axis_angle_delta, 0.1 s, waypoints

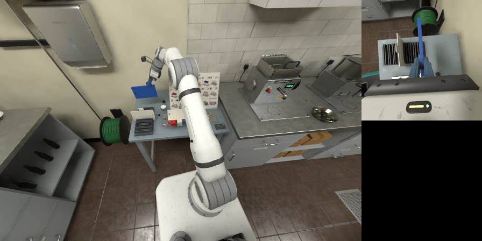R 779 175 1130, 12 51 -85, 99 -15 6, 10. Base. Camera -1 131 1620, 62 -15 -77, -23 -97 0

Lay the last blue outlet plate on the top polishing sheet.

position: -4.0 -1.0 1.4; rotation: -0.73 -0.68 0.00 16.5; gripper: 0.0
base: 0.0 0.0 0.0
